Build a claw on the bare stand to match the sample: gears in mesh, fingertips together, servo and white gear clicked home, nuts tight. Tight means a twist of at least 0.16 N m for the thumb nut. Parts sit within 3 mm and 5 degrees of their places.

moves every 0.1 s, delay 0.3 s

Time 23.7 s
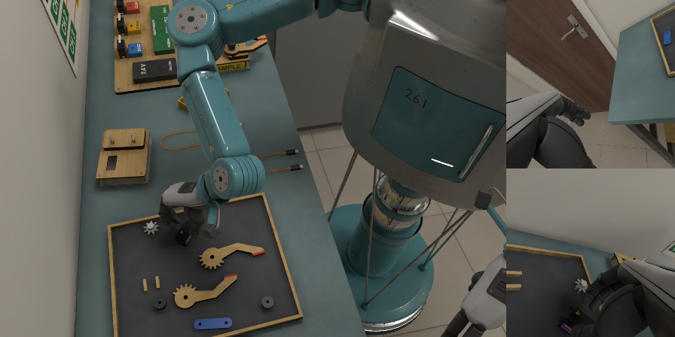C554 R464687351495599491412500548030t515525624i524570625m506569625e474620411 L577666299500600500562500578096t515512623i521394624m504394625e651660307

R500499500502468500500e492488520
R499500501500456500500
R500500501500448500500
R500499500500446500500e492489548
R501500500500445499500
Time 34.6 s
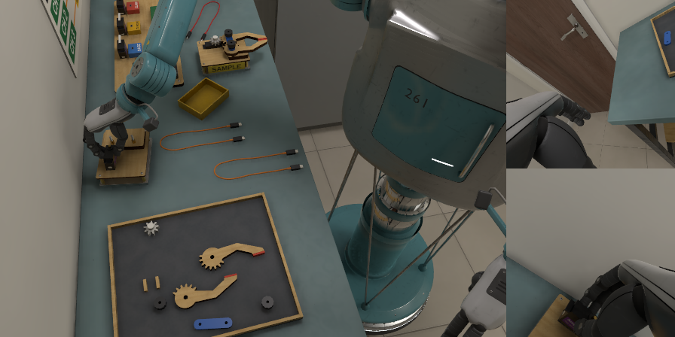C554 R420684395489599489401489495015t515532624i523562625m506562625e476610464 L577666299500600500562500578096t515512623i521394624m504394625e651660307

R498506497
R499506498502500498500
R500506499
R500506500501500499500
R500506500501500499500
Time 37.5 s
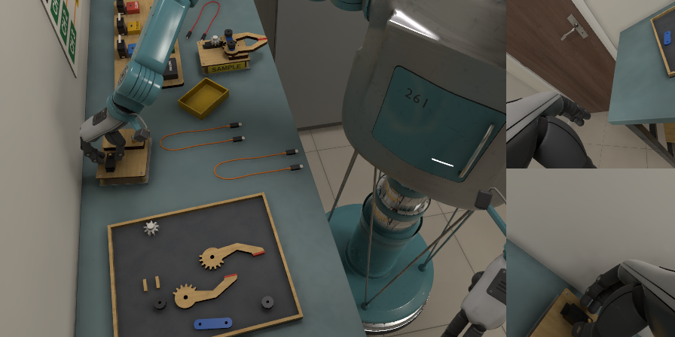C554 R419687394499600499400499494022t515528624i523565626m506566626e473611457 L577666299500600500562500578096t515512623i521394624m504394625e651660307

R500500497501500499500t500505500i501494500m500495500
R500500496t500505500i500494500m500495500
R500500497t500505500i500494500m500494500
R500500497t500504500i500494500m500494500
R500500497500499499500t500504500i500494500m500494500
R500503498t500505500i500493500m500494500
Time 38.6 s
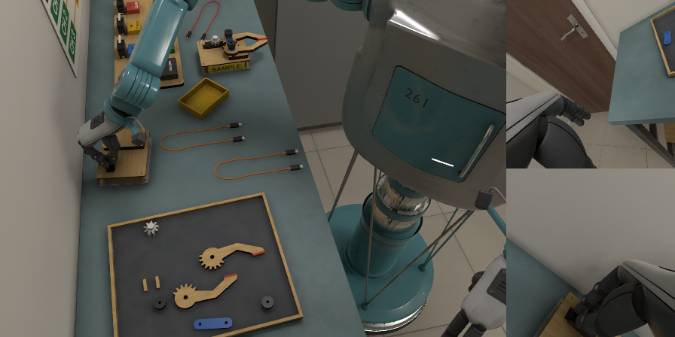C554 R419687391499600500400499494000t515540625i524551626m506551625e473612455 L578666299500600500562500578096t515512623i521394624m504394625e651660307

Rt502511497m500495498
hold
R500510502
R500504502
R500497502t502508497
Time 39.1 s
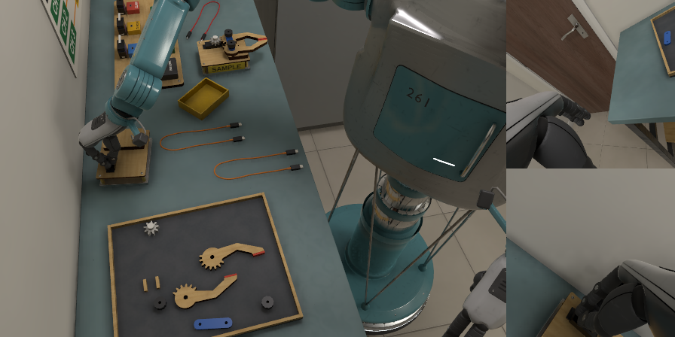C554 R419687391499600499400499493000t514542624i523549625m506550625e473612455 L578666299500600500562500578096t515512623i521394624m504394625e651660307

R500490501
R500482500
R500479500t501509497e500491503
R500479500
R500482500
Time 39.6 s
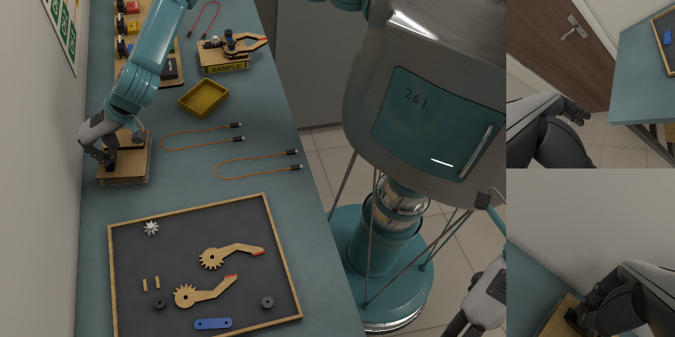C554 R419683391500600500400500493000t515542624i523549625m507550625e473611456 L577666299500600500562500578096t515512623i521394624m504394625e651660307

R500489500
R500496500
Rt501506498i500497499m499497499
Rt501502499i500499499m500499499
hold
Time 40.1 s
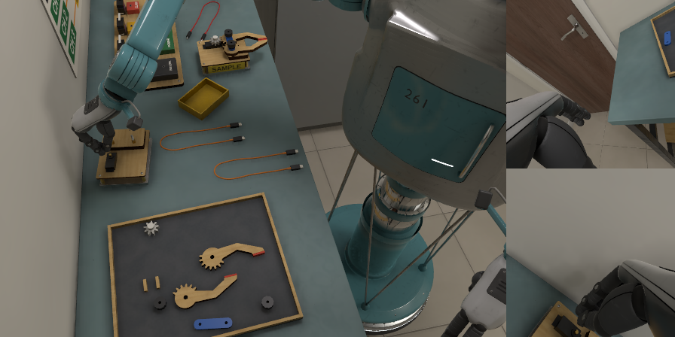C554 R419676391500600500400500493000t515542624i523549625m507550625e473608458 L577665299500600500562500578096t515512623i521394624m504394625e651660307

R500504500
R500510500
R500515500
R500517500
R500517500
R500517500
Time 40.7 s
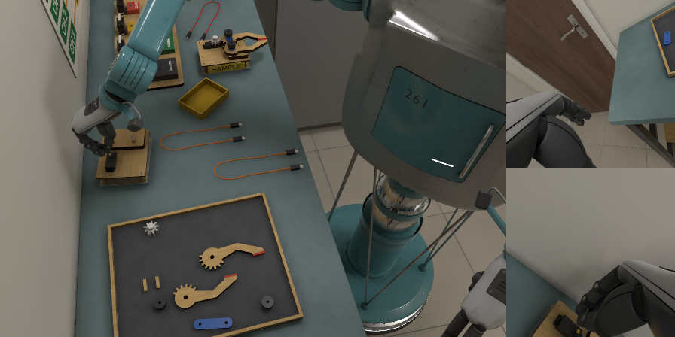C554 R419679391500600500400500494000t515541624i524550625m507550625e473609457 L577666299500600500562500578096t515512623i521394624m504394625e651660307

R500515500
R500510500
R500507500
R500508500t501505499i499498500m499498500
R500512500t501509498i499496499m499496499
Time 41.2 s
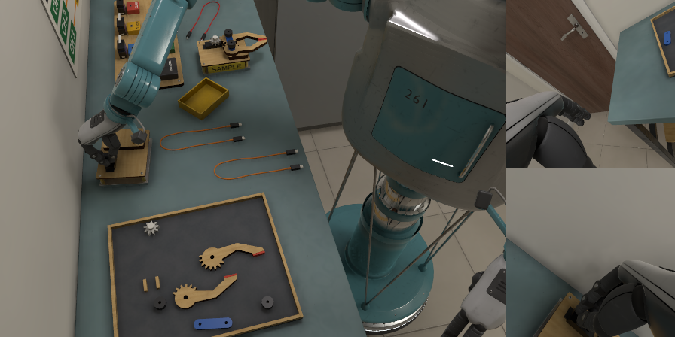C554 R419687391500600500400500494000t515541624i524550625m507550625e473611455 L577666299500600500562500578096t515512623i521394624m504394625e651660307

R500516501t501510497i499495498m499495498
R500519501
R500519502
R499515502
R499507502
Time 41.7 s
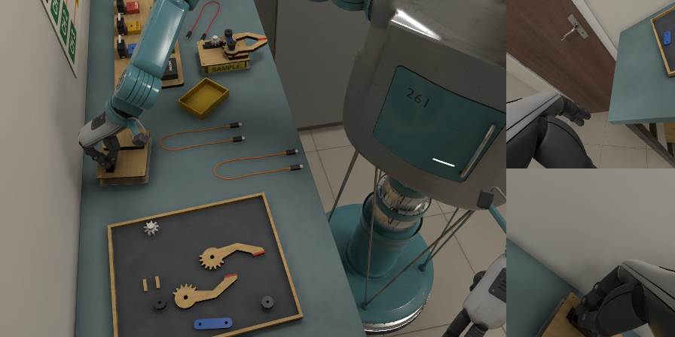C554 R419687391499600499400499493000t513543624i524549625m506550625e473612454 L578665299500600500562500578096t515512623i521394624m504394625e651660307

R499500502
R500493501
R500485501
R500479500t502507497i499497499m500496498
R500479500t502508497
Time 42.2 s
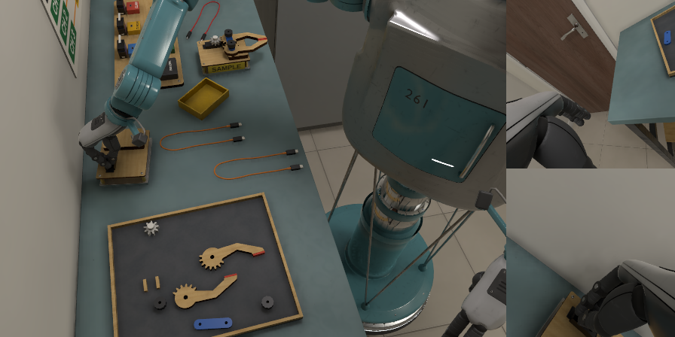C554 R419687391501600500400501493000t514543624i524549625m506550625e473611455 L577666299500600500562500578096t515512623i521394624m504394625e651660307

R500480500
R500485500i498496498
R500492500
hold
Rt501502500i500499500m500499500
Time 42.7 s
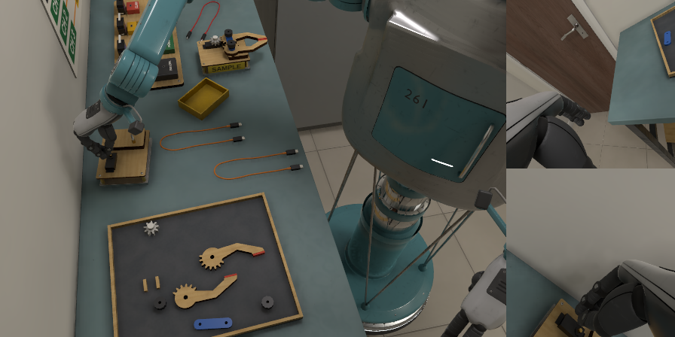C554 R419677391500600500400500493000t515543624i524549625m506550625e473609458 L577665299500600500562500578096t515512623i521394624m504394625e651660307

hold
R500499500t501502499
R501492499t500496500i500504501m500505500
R503484497500498500500t500485501i501514501m501514501
R509481488500494500500t500479501i501522500m500518501
R517482478500490500500t500482500i500517500m500518500e498494495
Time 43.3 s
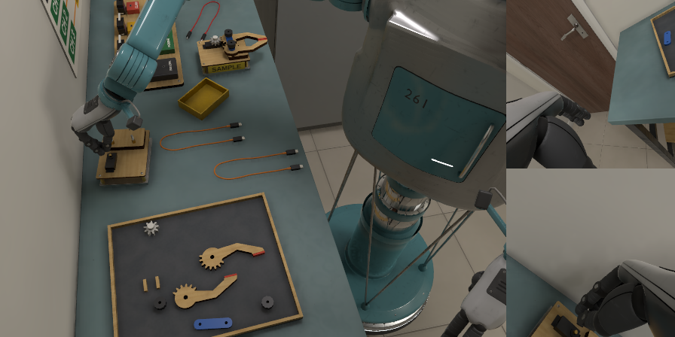C554 R419676391500600500400500494000t515542624i524550625m506550625e474609458 L577666299500600500562500578096t515512623i521394624m504394625e651660307

R527489466500485500500i499512499e496494489
R533496458500481500500m500506499
R535501453500478500500
R534503452500477499500
R532513455500479499500
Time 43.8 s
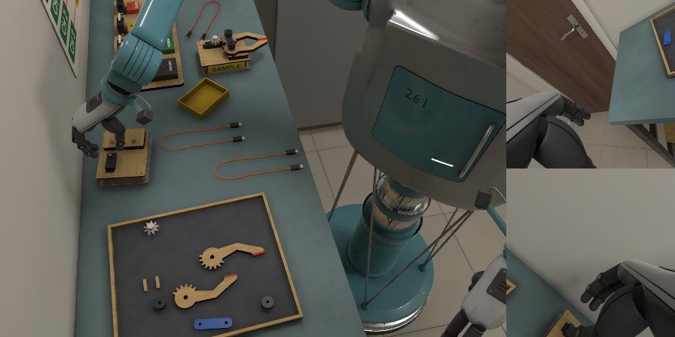C554 R428668381500600500403500476038t515520624i524573626m506573626e472606455 L578666299500600500562500578096t515512623i521394624m504394625e651660307

R527525461500482500500
R518537474500488500500e497510478
R508542487499494500500e499512484
R503538496
R501531500
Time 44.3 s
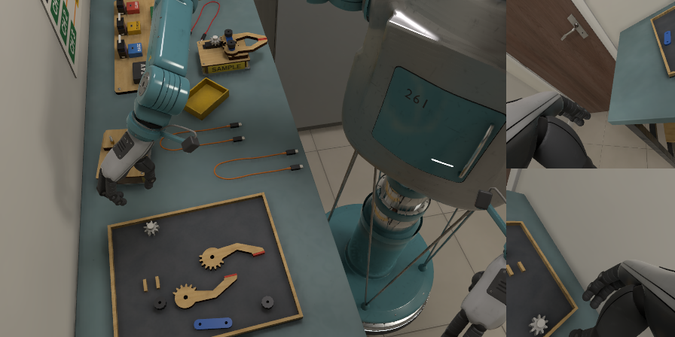C554 R444675358500600501418500443040t515519624i524575625m506574625e470610442 L578666299500600500562500578096t515512623i521394624m504394625e651660307

R500517500500500500500
R500506500
hold
hold
hold
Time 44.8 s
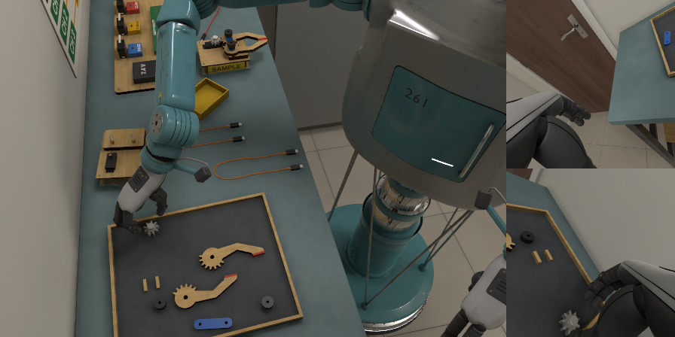C554 R445690356500600500420500441040t515519624i524575625m506574625e470614439 L577666299500600500562500578096t515512623i521394624m504394625e651660307

R500505500
R500509500
R500511500
R500511500499500500500
R500511500
R499510500
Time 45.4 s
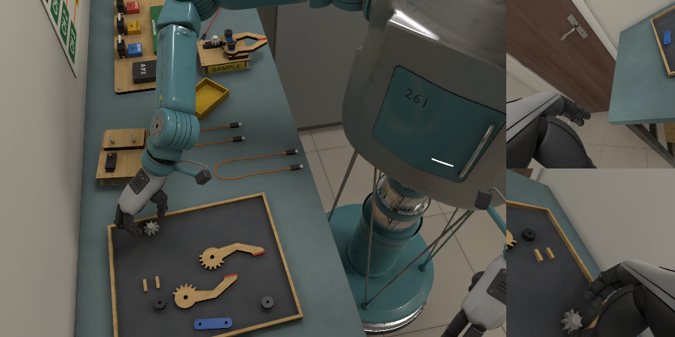C554 R445692356500600501419500441040t515519624i524575625m506574625e470616438 L577666299500600500562500578096t515512623i521394624m504394625e651660307

R500508500
R500507500
hold
hold
R500501500
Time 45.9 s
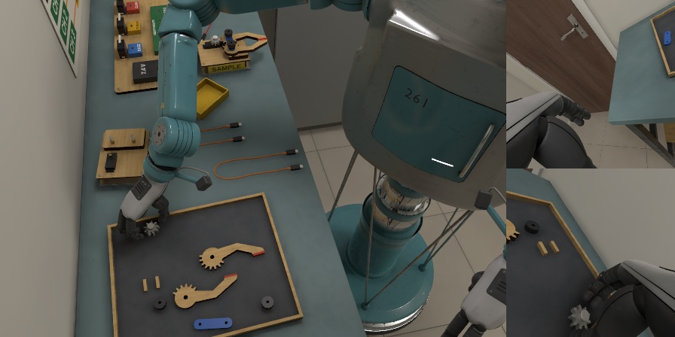C554 R445698356500600500419500441040t515519624i524575625m506574625e470618437 L577666299500600500562500578096t515512623i521394624m504394625e651660307

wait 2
Rt500506500i500495500m500495500
hold
Ri500495500m500495500
Rt500505500i500495500m500495500
R499501500500500500500t500505500i500495500m500495500
Rt500506500i500495500m500495500
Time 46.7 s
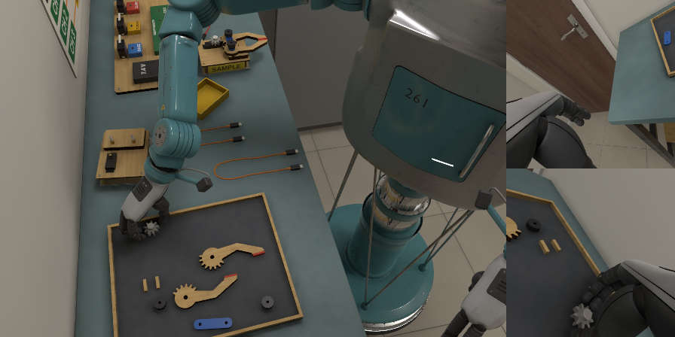C554 R445698356500600500419500441033t515522625i524570625m506570625e470618437 L578666299500600500562500578096t515512623i521394624m504394625e651660307

Rt500506500i500495500m500495500
Rt500502499i500495500m500498500
Rt501506498i500499499m500499499
Rt501514497i499496499m500496498
Rt502520495i499494498m500493497
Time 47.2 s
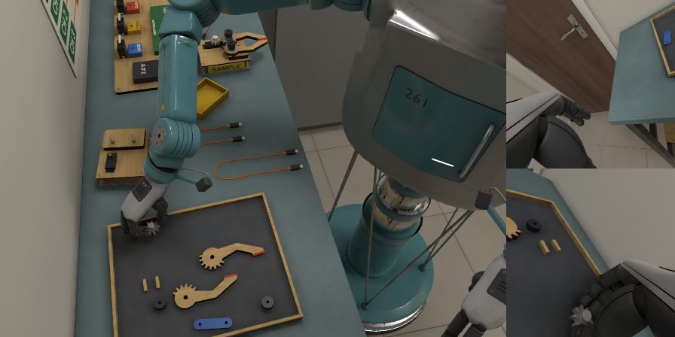C554 R445698356500600500420500441024t515525625i524564626m506564626e470618437 L578666299500600500562500578096t515512623i521394624m504394625e651660307

Rt502520495i499492498m499492497
Ri499490497m499491497
hold
R500500500i498490497
R500498500
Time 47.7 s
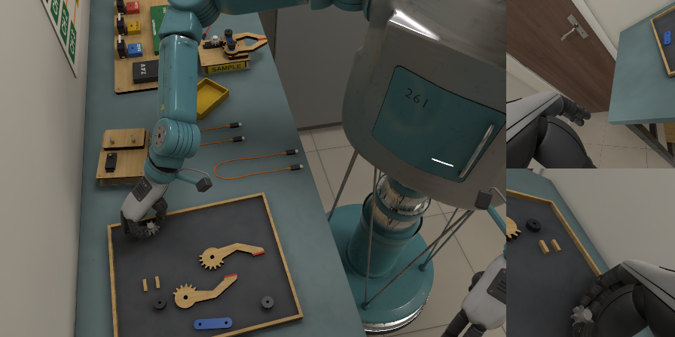C554 R445698356500600500420500441021t515528624i524564626m506564625e470618437 L578666299500600500562500578096t515512623i521394624m504394625e651660307

R500495500
R500492500
R500491500
R500490500
R500490500
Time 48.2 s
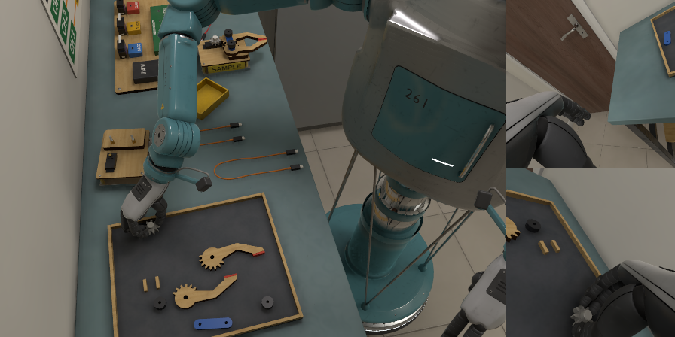C554 R445697356500600500419500441021t515528624i523564625m506563625e470617438 L577666299500600500562500578096t515512623i521394624m504394625e651660307

R500489500
R500491500
hold
R500499500
hold
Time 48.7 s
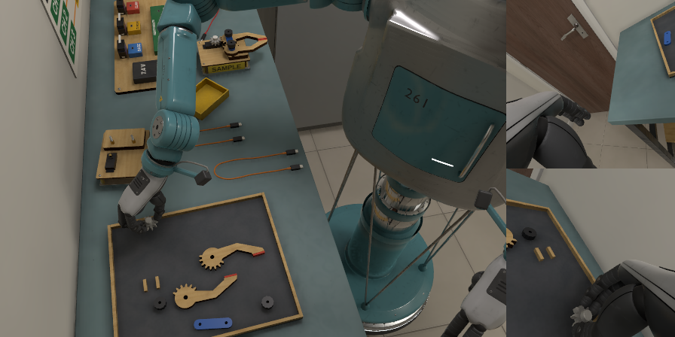C554 R445691356500600500420500441021t515528624i523564625m506563625e470615439 L577666299500600500562500578096t515512623i521394624m504394625e651660307

hold
R500489500e499492501
R500477500
R499464501
R497457505500501500500
R487458520500505500500
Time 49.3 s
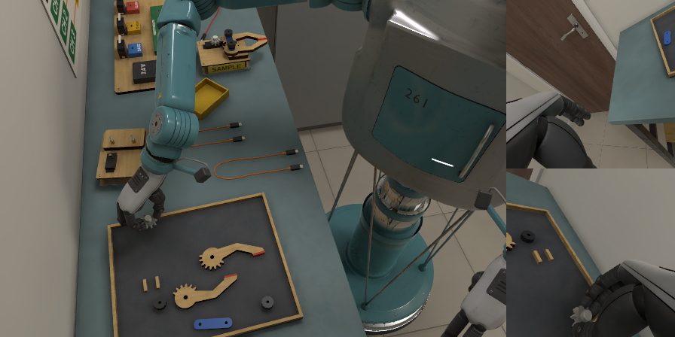C554 R445688356500600500419500441021t515528624i523564625m506563625e470613440 L577666299500600500562500578096t515512623i521394624m504394625e651660307

R476465536500510500500
R468480549500513500500
R464492554500515500500
R462501557500515500500t501519495
R463504555500515500500
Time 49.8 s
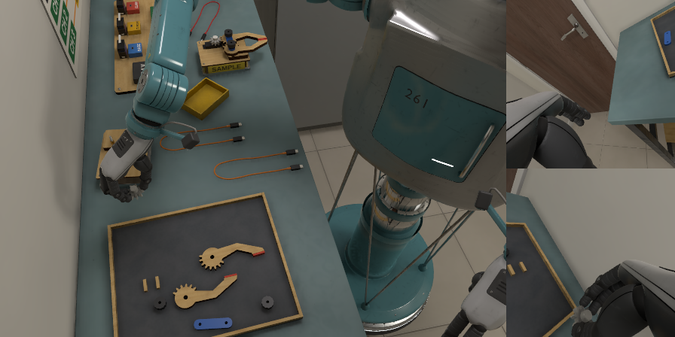C554 R438668366500600499414499449021t515528624i523564625m506563625e472607453 L577666299500600500562500578096t515512623i521394624m504394625e651660307

R469517546500512500500
R477531533500509501500
R487537518500505501500
R496533506
R500520500
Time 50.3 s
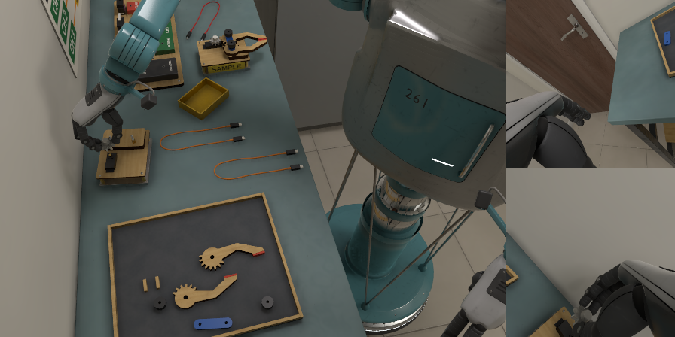C554 R421672393500600499404499471021t514528625i523564625m506563625e476608465 L578666299500600500562500578096t515512623i521394624m504394625e651660307

hold
R500501500
hold
hold
R500501500500501500500
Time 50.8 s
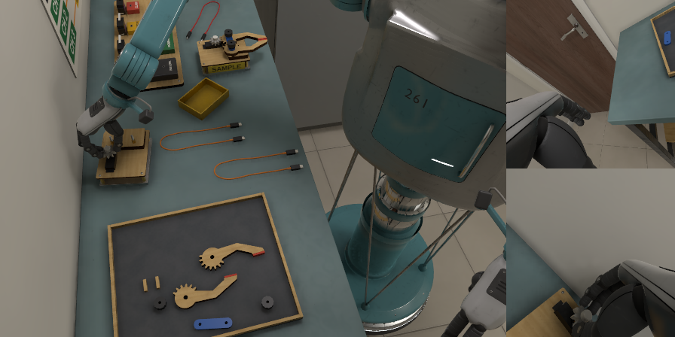C554 R419684396499600499403499474021t514528625i523564625m506563625e476610464 L577666299500600500562500578096t515512623i521394624m504394625e651660307

R500503500501502500500
R500504499e498497496
R500504499
R500503500
R501504501
R501504500
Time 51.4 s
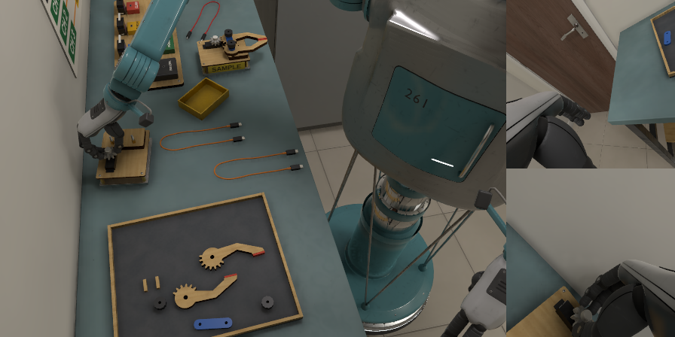C554 R419685396499600500403499476021t514528625i523564625m506563625e475609462 L577666299500600500562500578096t515512623i521394624m504394625e651660307

hold
hold
R500500500
hold
hold
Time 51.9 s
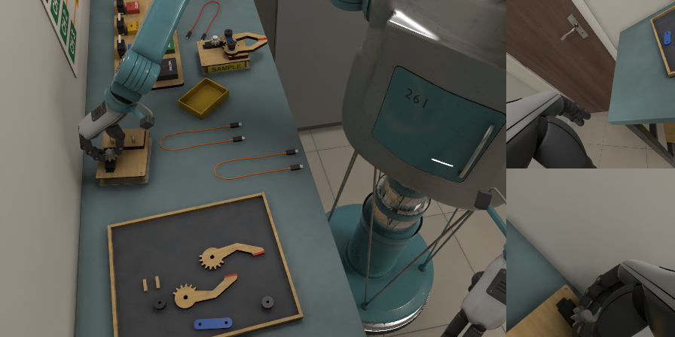C554 R419686396499600500403499475021t514528625i523564625m506563625e475610462 L577666299500600500562500578096t515512623i521394624m504394625e651660307

Rt501509498i500495499m500495499
Rt501500500i500499500m500499500
Rt500499500i500501500m500501500
Rt500499500i500502500m500502500
Rt500499500i500502500m500502500
Rt500498500i500503500m500503500
Rt500494499i500505499m500506499
Rt501496500i500505500
Rt501498500i500503500m500503500
hold
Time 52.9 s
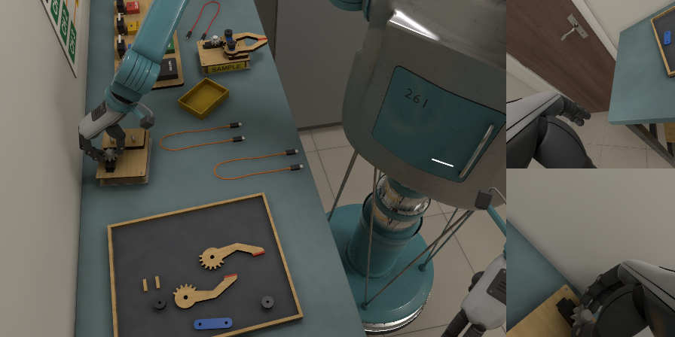C554 R419686396499600500403499476028t514524625i524567626m506567626e475610462 L577666299500600500562500578096t515512623i521394624m504394625e651660307

R500499500t500501500
R500497500
R500495500500500499500
R501493501
R501494501
